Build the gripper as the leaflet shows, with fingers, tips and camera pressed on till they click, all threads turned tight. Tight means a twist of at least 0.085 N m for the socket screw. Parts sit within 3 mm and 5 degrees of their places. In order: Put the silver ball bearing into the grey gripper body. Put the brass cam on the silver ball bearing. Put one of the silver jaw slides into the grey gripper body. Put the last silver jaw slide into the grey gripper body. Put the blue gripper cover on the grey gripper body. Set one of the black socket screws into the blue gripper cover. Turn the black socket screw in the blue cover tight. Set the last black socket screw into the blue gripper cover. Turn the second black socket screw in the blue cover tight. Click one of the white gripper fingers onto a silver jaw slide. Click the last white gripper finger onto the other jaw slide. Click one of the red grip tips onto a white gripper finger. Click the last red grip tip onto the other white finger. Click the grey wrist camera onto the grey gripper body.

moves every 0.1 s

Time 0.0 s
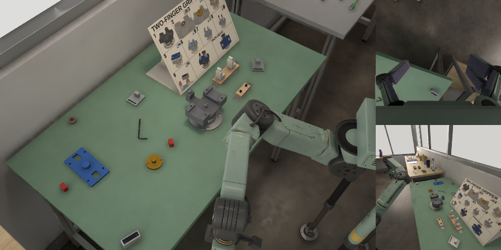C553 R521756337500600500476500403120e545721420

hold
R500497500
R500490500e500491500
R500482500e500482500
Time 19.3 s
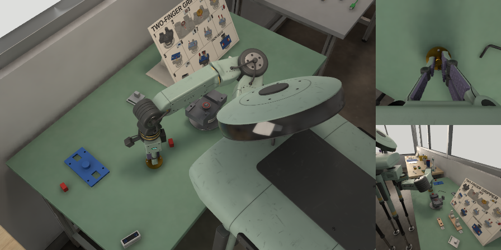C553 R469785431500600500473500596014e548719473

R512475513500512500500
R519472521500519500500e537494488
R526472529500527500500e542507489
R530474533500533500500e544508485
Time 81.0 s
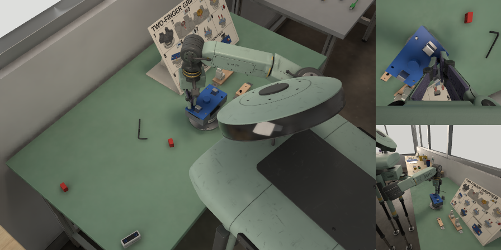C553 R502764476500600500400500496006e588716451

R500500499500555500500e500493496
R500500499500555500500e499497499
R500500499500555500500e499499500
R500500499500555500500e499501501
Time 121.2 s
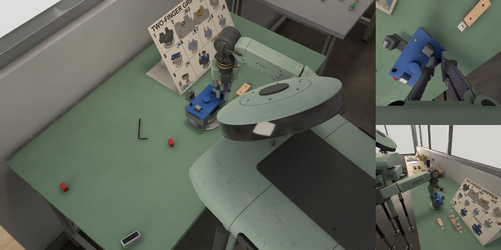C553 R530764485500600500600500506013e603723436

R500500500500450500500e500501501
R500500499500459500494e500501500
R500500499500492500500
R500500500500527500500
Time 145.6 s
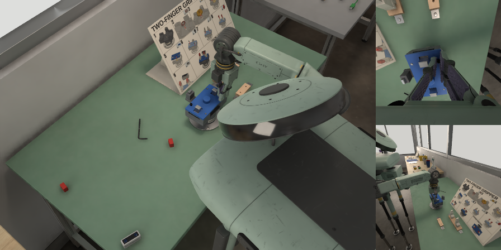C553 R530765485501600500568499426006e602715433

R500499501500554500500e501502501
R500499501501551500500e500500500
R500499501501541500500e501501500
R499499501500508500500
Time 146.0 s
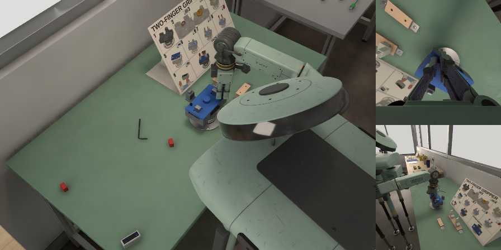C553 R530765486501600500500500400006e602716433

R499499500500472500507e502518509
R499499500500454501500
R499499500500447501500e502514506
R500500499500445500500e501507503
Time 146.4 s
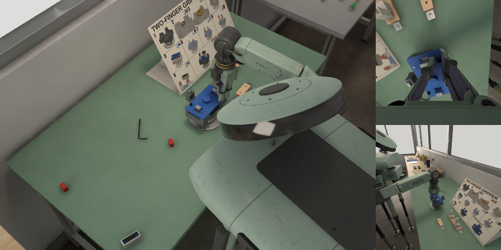C553 R530765486500600500564500423013e603723436

R500501499500445500500e500499499
R500501500500445500500e500503501
R500500500500445500500e500500500
R500500499500445500500e500500500
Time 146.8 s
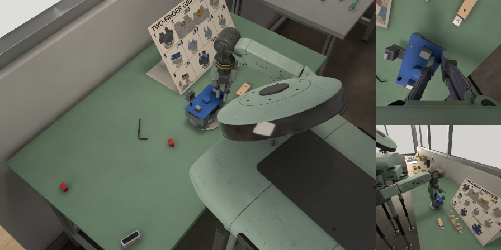C553 R530765485500600500600500496013e603723437

R500500499500445500500e500498499
R499500499500450500500e500503502
R499500500500460500494e500496498
R500500500500493500500e499485492
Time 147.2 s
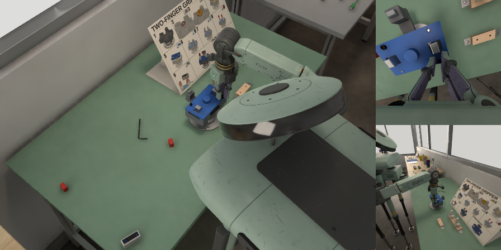C553 R530765485500600500584500555012e603723436

R500500500500526500500
R499499500500546500500
R499499501500554500500e498490496
R499499501501554500497e499496499
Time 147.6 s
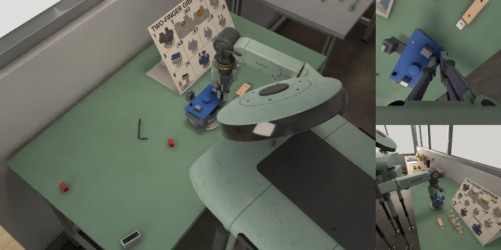C553 R530765485501600500599499490007e602716433

R499499501501554500500e500498499
R499499501500555501500e500501501
R499499501500555501500e500500500
R500499501500554500500e500501501
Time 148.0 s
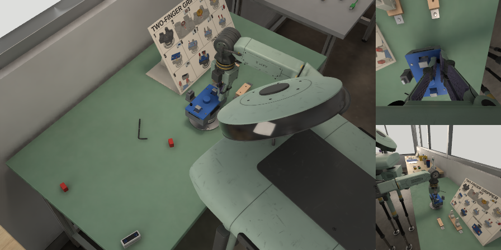C553 R530765485500600500559500419006e602715433

R500499501500553500500e500500500
R500499501501550500500e501503501
R500499501501540500500
R499499501500507500500
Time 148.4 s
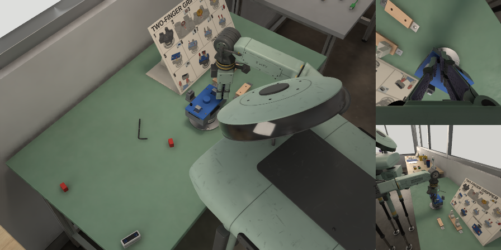C553 R530765486501600500500500400006e602715433

R499499500500473500507
R499499500500454501500e504525511
R499499499500446501500
R499500499500444500500e502512505
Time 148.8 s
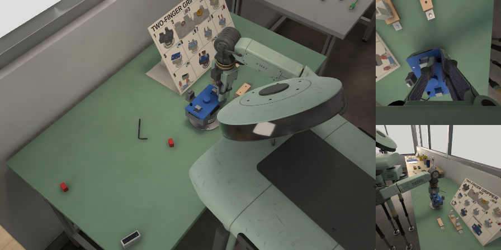C553 R530765485500600500564500423013e603723436

R500501500500445500500e500501501
R500500500500445500500e500498499
R500500500500444500500e500502501
R500500499500446500500e500501500
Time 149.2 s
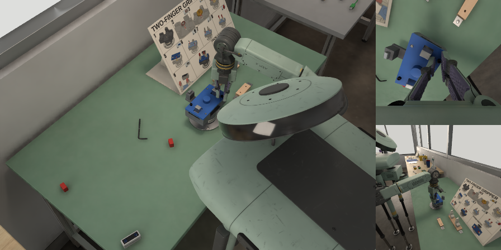C553 R530765485500600500600500496013e603723437

R500500499500446500500e500497498
R500500499500450500500e500499499
R500500499500459500494
R500500500500493500500
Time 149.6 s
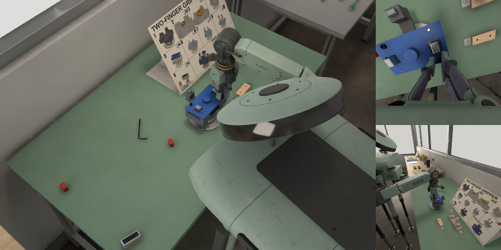C553 R530765485500600500583500556011e603724437

R499500501500527500500
R499500501500546500500
R499500501500553500500
R499500501500556500500e498486494
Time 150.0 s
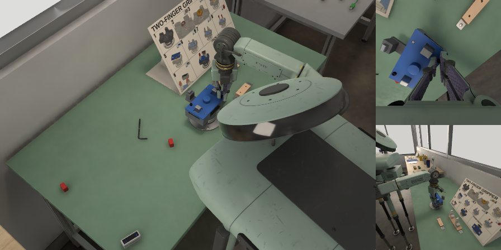C553 R530765485501600500599499490007e602717433

R499500501501555500497e500496498
R499499501501554500500e500500500
R499499501500554501500e500502501
R499499501500555501500e500500500
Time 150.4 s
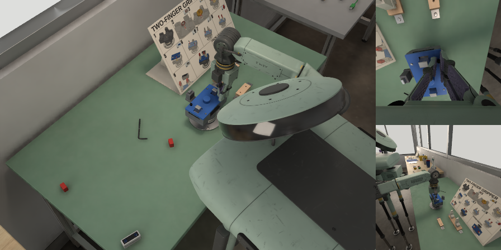C553 R530765485500600500560500420006e602716433

R500499501501555500500e501502501
R500499501501551500500e500498499
R500499501500543500500e499496498
R499499501500525500500
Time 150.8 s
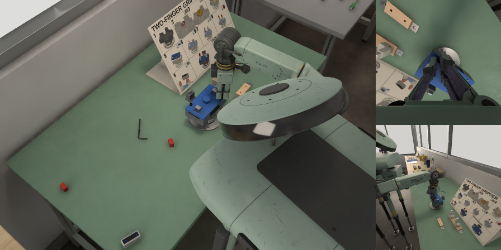C553 R530765486501600500495500400006e602715433

R499499501500509500500
hold
hold
R499499500501481501507
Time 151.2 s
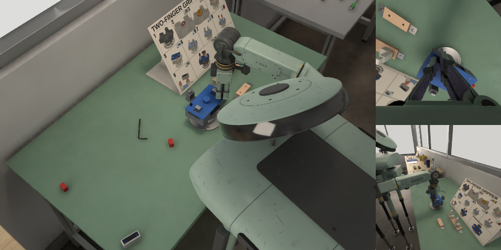C553 R530765486501600499494499400006e602715433

R499499500501462501500e504521509
R499499500500450500500
R500501500500446500500e502515507
R500501499500446500500e501507503
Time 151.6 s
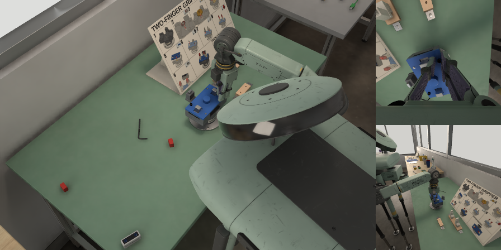C553 R530765486500600500564500423013e603722436

R500500499500444500500e500502501
R500500500500444500500e500502501
R500500500500444500500e500497498
R500500499500445500500
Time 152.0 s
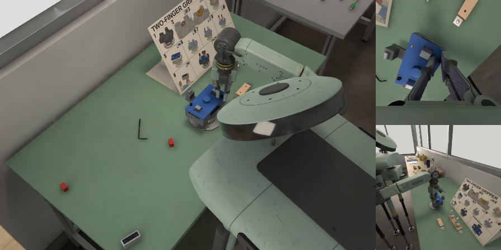C553 R530765485500600500600500496013e603723436

R500500499500446500500e500500500
R499500500500451500500e499498500
R500500499500460500494e498492497
R500500500500493500500
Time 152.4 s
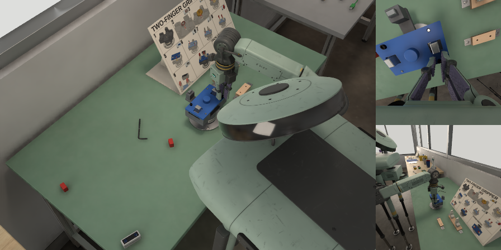C553 R530765485500600500583500556010e603722436

R500500500500527500500e497478490
R498500500500546500500e496479491
R499500501500553500500e498491497
R499500501500556500497e500500501
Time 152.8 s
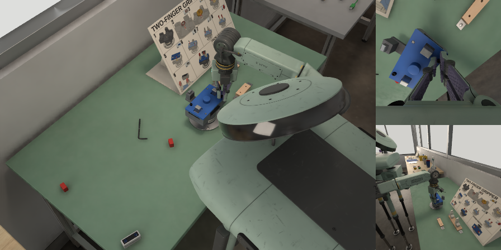C553 R530765485500600500599500490007e602716433

R499500501500555500500e499498500
R499499501500555500500e500502501
R499499501501555500500e500501500
R500499501501555500500e501501500
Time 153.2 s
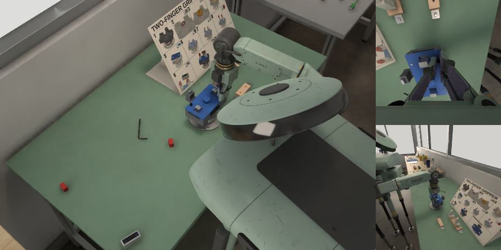C553 R530765485501600500560500420006e602716433

R500499501500554501500e501503501
R500499501500552501500e501501500
R500499501501540500500e500500500
R499499500501507500500
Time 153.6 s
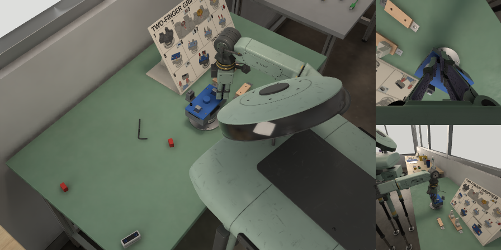C553 R530765486500600500500500400006e602716433

R499499500500473500507e502518509
R499499500500454500500
R499499500500447500500e501513507
R500500499500445500500e501507503
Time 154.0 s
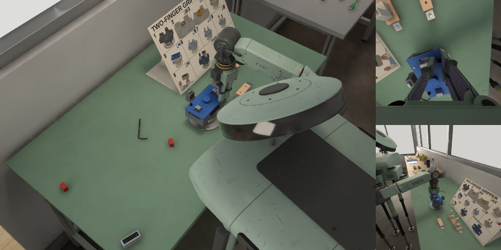C553 R530765486500600500555500416013e603723436

R500501499500444500500e500499499
R500501500500445500500e500502501
R500500499500445500500e500500500
R500500499500445500500e500500500
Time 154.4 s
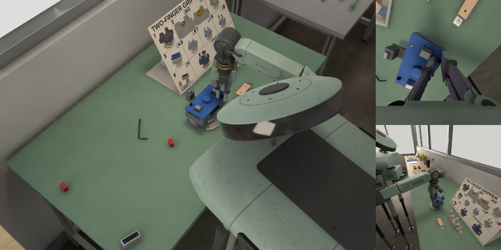C553 R530765485500600500600500496013e603723437

R500500499500446500500e500499499
R499500500500450500500e500504502
R500500500500460500494e499495498
R500500500500493500500
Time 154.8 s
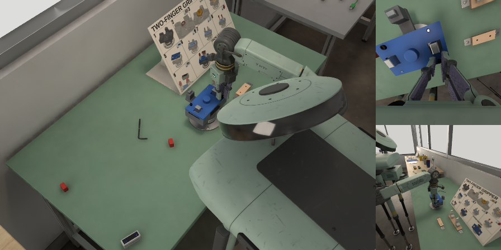C553 R530765485500600500583500555012e603723436

R500500500500527500500e498478489
R499500500500546500500
R499500501500554500500e497487495
R499500501500554500497e499498500
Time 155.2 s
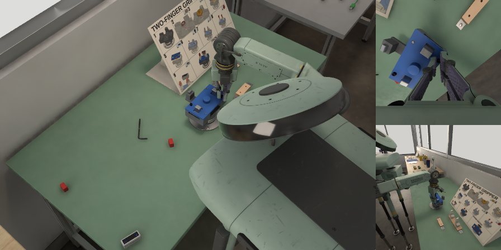C553 R530765485501600500599499490007e602715433

R499500501500554500500e500501501
R499500501501555500500e501503501
R499500501501556500500e500500500
R499500501500555501500e501502501
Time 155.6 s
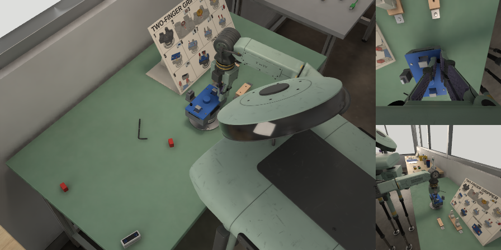C553 R530765485501600500560500420007e602715433

R500500501500555500500e500500500
R500500501500551500500e500502501
R500500501500544500500e500498499
R499500501501526500500
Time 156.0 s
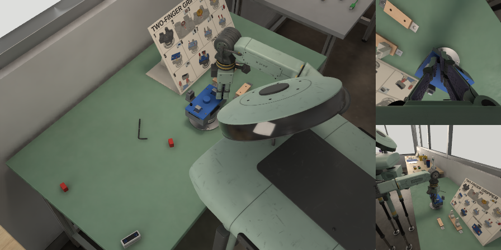C553 R530765486500600499494500400006e602715433

hold
hold
hold
R500500500500500500500
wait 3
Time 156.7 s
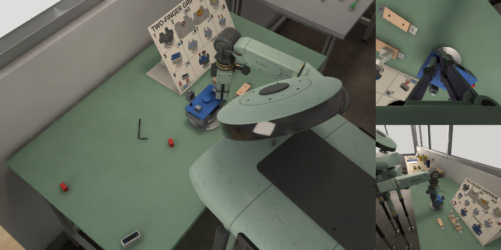C553 R530765486501600500491500400006e602714432

R499500500500483500507
R499500500500467500500
R499500500500456501500
R499500499500447500500
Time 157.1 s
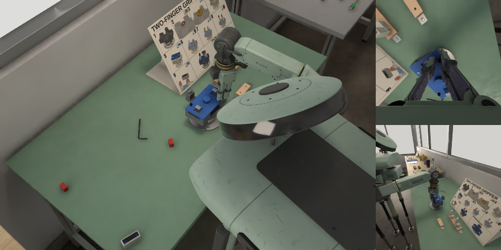C553 R530765486500600500541500409013e603719435

R500501498500444500500e501512506
R500501499500444500500
R500501500500446500500e500502501
R500501500500446500500e499497499
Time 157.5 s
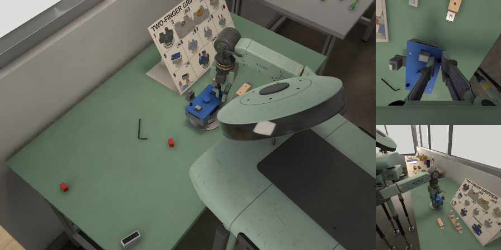C553 R530765485500600500596500471013e603723437

R500501500500446499500e499497499
R500501500500447500500e499503502
R500501499499452500500e500498499
R500501499500461500500
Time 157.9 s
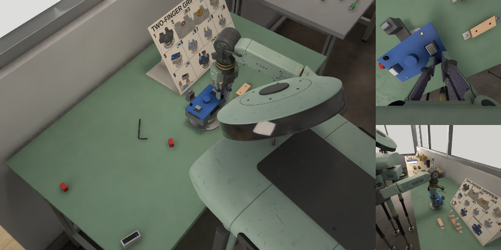C553 R530765485500600500590500543013e603723436

R499501500500477500500
R500501500500492500487
hold
R500500500500501500500
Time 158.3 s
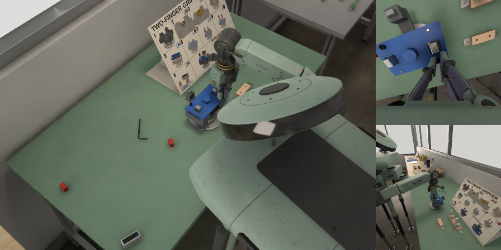C553 R530765485500600500583500555008e604724437

R499500500500502500500
R499500500500504500500
R499500500500514500500
R499500501500525500500
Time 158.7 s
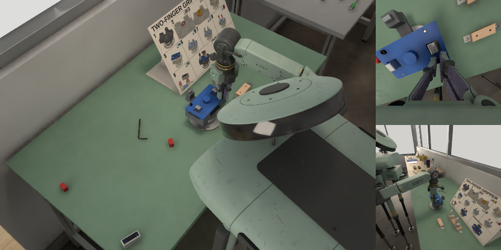C553 R530765485500600500588500547006e603723436

R499500501500530500500
R499500501500531501500
R499500501500530501500
R499500501501530500500
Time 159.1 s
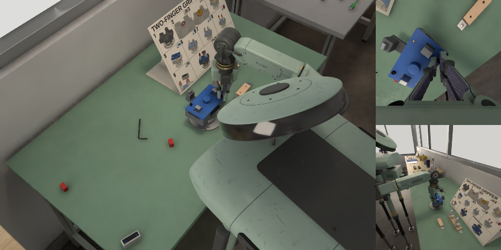C553 R530765485500600499600500498005e603717434

R499500501501530500500e499494497
R499500501500530500500e500501501
R499500501500529500500
R499500501501529500500e500500500
